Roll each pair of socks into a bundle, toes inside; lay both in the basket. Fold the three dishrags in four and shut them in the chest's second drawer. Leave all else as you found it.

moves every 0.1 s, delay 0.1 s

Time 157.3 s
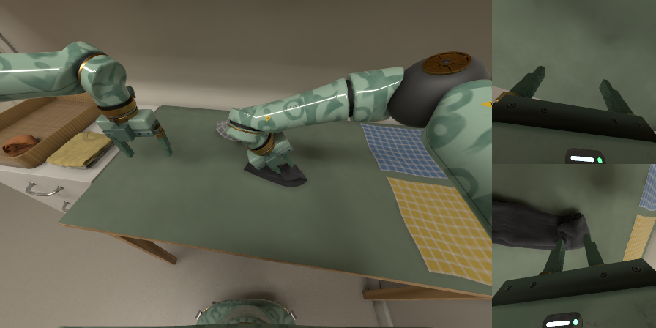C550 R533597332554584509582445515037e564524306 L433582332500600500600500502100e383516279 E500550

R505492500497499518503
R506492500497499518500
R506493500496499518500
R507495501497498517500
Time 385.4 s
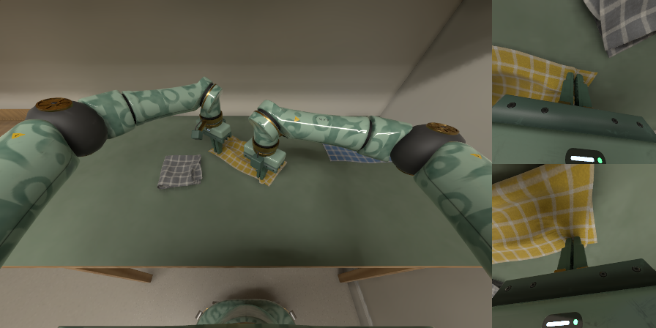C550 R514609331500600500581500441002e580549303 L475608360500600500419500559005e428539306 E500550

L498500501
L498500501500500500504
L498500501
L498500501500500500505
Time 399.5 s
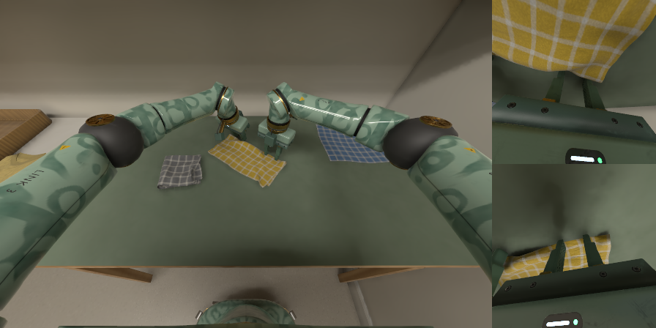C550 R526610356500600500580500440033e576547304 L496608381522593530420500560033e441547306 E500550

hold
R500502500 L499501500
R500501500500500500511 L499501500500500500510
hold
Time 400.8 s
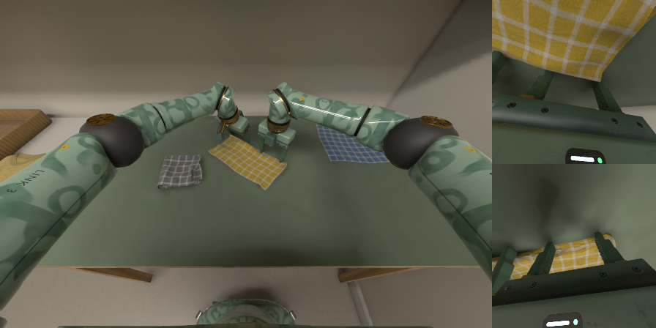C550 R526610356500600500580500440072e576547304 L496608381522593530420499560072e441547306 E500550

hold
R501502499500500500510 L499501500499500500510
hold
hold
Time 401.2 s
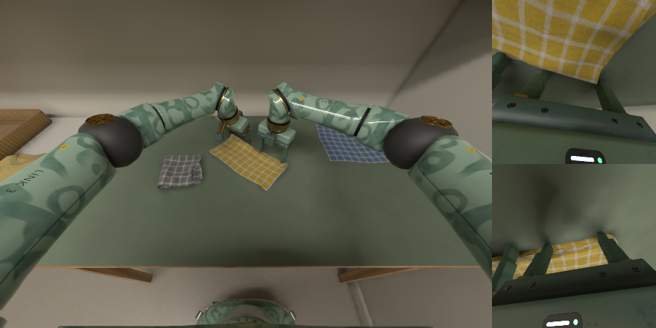C550 R526610356500600500580500440081e576547304 L496608381522593530420499560082e441547306 E500550

hold
R501501500500500500511 L499501500500499500510
hold
R501502500
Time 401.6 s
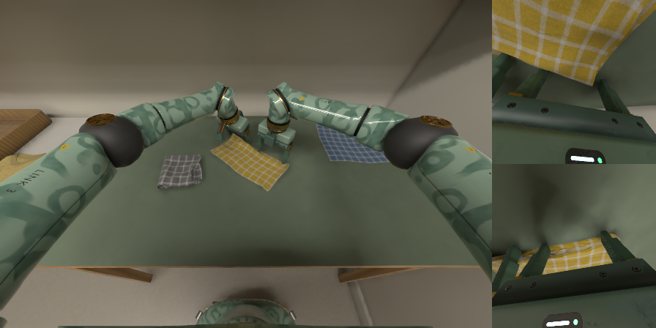C550 R526610356500600500580500440092e576546304 L496608381522593530420499560092e441547306 E500550

hold
hold
L500501500
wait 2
R500495499 L500495500
R501488499 L500489500
R500483500 L500484500
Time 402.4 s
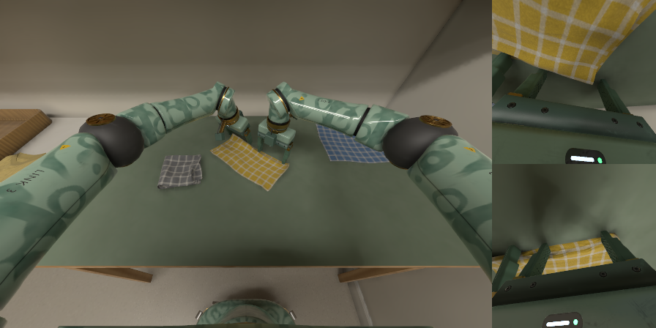C550 R526610355500600499580499440092e576546304 L496608381521593530419499559092e441546306 E500550

R500482498500500500489 L499483498500501500490
R500486489 L492484493497501501500
R500489480500500500490 L485484488494500503489
R499490474 L481484484493500504500
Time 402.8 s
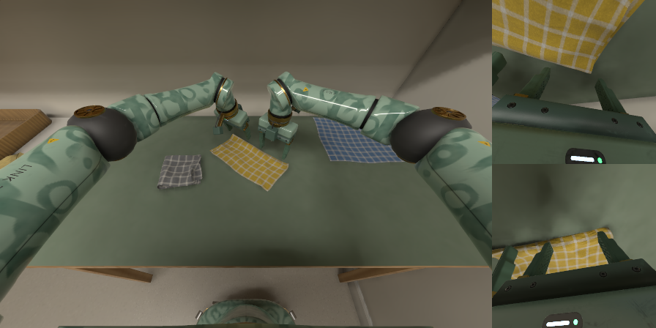C550 R526603354500600500580500440081e578542304 L494602380521593529420500560082e439542306 E500550

R498490474500500500489 L481484483493500505490
R498490474500500500500 L480484484493500505500
R499490474500500500490 L481484484493500505489
R499490475 L481484484493501504500
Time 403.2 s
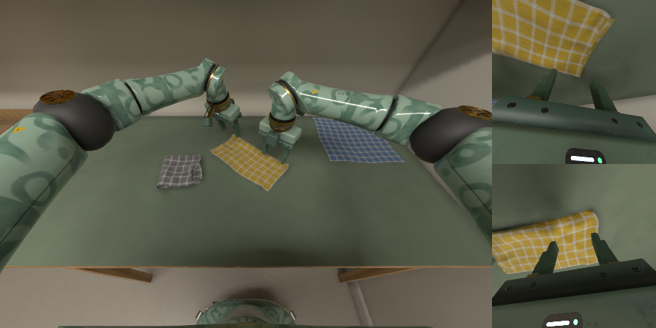C550 R525599343500600500580500440060e585541302 L486595374515597520420500559061e432536306 E500550

R499491476 L482485485493501504500
R499494485 L488490490495500503500
R500498494
hold
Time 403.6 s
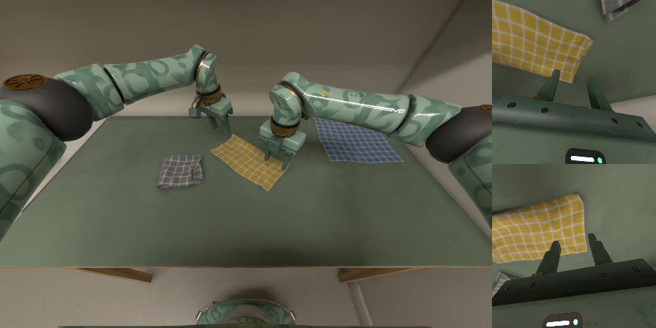C550 R525596335500600501580501440050e589540301 L479589368509599512420501560050e428531306 E500550

hold
R496509501500499500497
R493517503500499500495
R491522505
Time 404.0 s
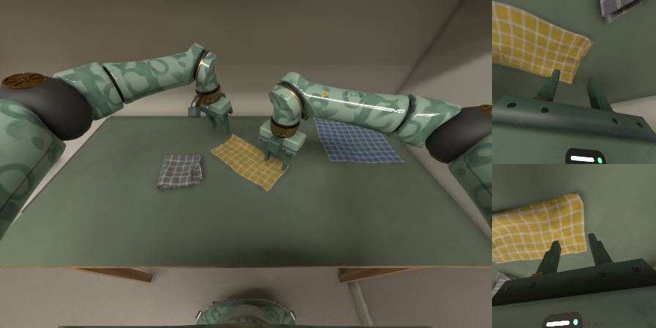C550 R524597335500600500580500441048e588540301 L479589368509599511420501560050e428531306 E500550

R492521504
R495516502500500500500
R498511500
R500508500
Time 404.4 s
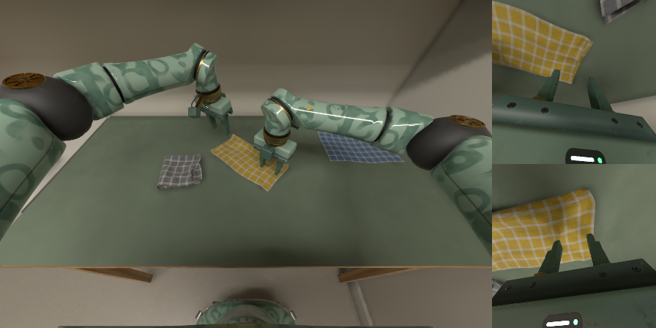C550 R521606336500600500581500441045e584545302 L479589368509599511420501560050e428531306 E500550

R500508500
hold
hold
hold
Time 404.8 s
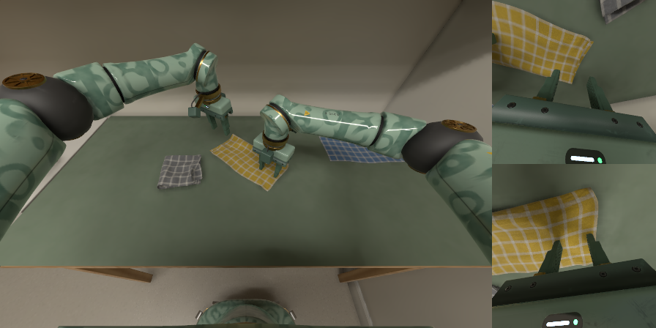C550 R521609336500600500581500441045e584547302 L479589368509599511420501560050e428531306 E500550

R500500499
hold
R500501499
R500502500
R500502500
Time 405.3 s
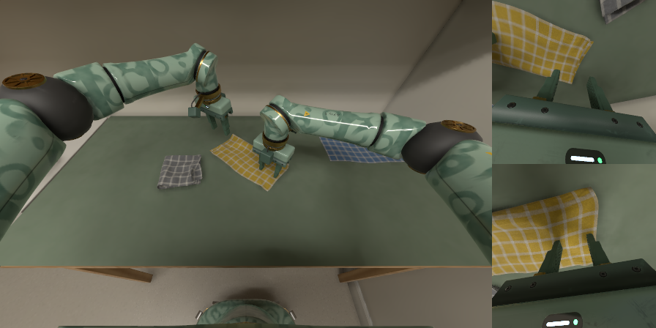C550 R521609336500600500581500441045e584547302 L479589368509599511420501560050e428531306 E500550

R500502499
R500501499
R500501499
R500502500500500500495
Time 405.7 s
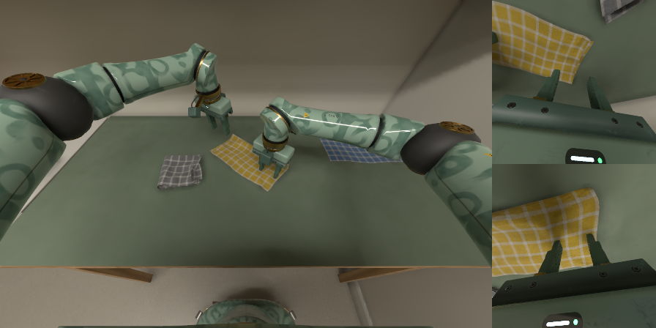C550 R521610336500600500581500441045e584548302 L479589368509599511420501560050e428531306 E500550

hold
R499501500500500500495
R498501501
R498501501500500501496
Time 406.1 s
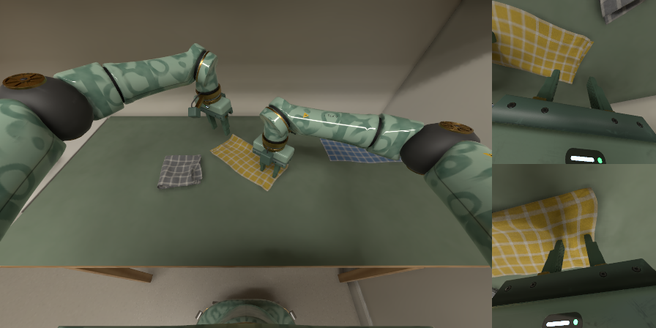C550 R521610336501600500581499441037e584548302 L479589368509599511420501560050e428531306 E500550

R498501501
R498501501500500500496
R497501502
R497501502501500500495
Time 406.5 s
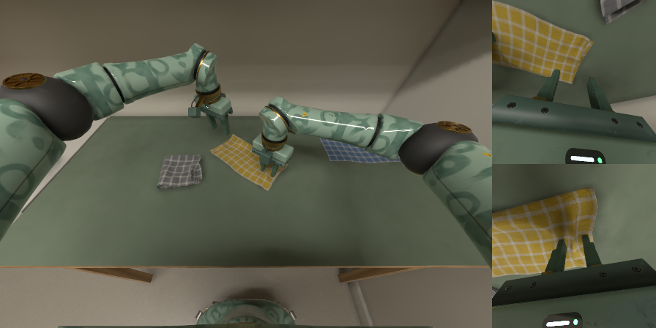C550 R521610337500600499581499441030e583548302 L479589368509599511420501560050e428531306 E500550

R497501501
R497501501500500501497
hold
R498501501500500500495
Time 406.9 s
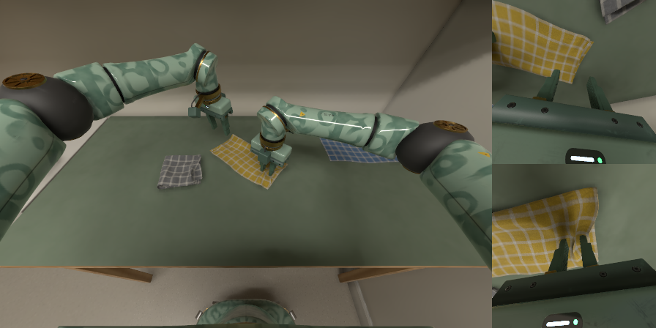C550 R520610338501600500581499441022e582548303 L479589368509599511420501560050e428531306 E500550

R498501502
R497501502
hold
hold
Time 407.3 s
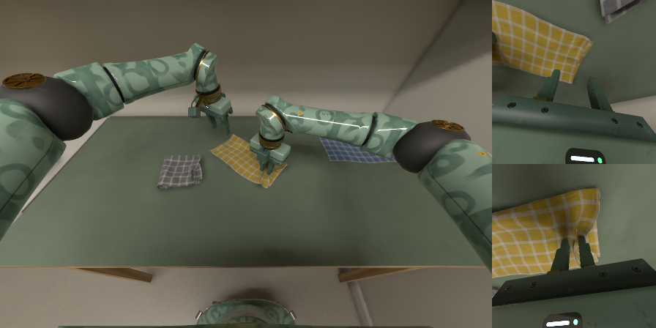C550 R519610338501600499580499441017e581548303 L479589368509599511420501560050e428531306 E500550

R499501500
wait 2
R499497500
R499494500501499501512
R501494499
R504495497501500501512
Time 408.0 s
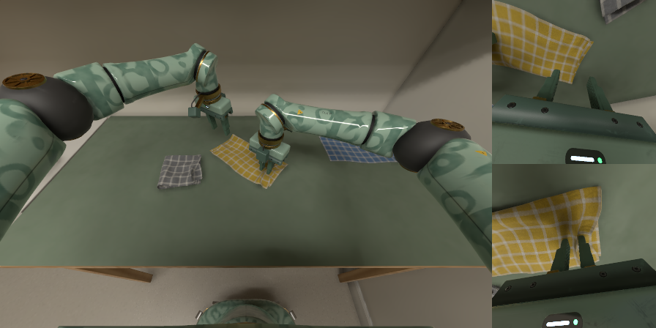C550 R519609338500600500581500441028e581547303 L479590368509599511420501560050e428531306 E500550

R505496496
R505497496
hold
hold
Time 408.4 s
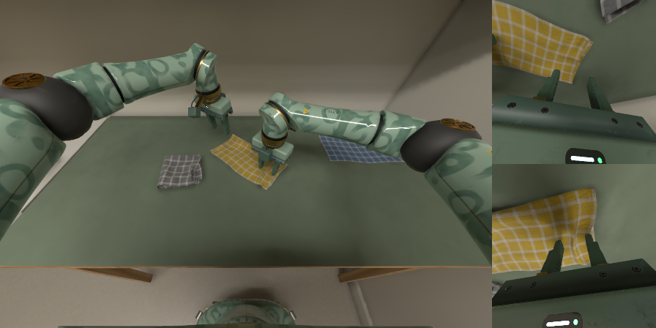C550 R520608337499600501581501441040e583547302 L479589368509599511420501560050e428531306 E500550

hold
R500501498501500501503
R500502497501500502506
R500503497501501502500
